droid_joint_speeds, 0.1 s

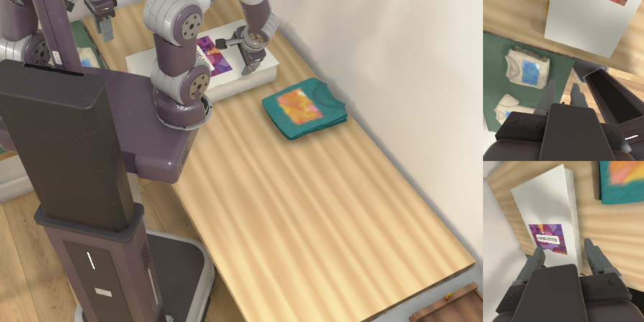R joints 27 -1 62 99 78 30 -50, 399 -237 197, 40 35 -85, -64 -55 -53, 79. L joints -11 16 5 133 0 26 -32, 337 133 260, 0 0 -100, -69 -73 0, 32. Torso joints 779. Base. Camera -839 -555 1313, 61 16 -78, 25 -97 0

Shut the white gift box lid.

[-0.07, 0.04, -0.29, 0.17, -0.27, -0.09, 0.37, 0.16, 0.00, 0.00, 0.00, 0.00, 0.00, 0.00, 0.00, 0.66, 0.000, 0.000, 0.000, 0.00]
